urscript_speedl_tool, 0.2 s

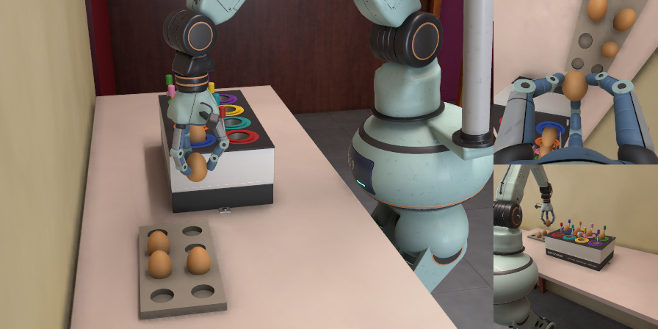R -103 481 1085, 0 100 0, -100 0 5, 38, tips 0 -28 146, 22 13 146, -23 13 146. Base. Camera 655, 0 41 91, 100 1 0

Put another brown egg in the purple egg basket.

speedl(in_tool([-0.189, -0.001, -0.139, 0.01, -0.02, -0.12]), a=5)
rq_move(213)
set_thumb([0.000, 0.000, 0.000])
set_index([0.000, 0.000, 0.000])
set_middle([0.000, 0.000, 0.000])
set_base([0.000, 0.000, 0.00])
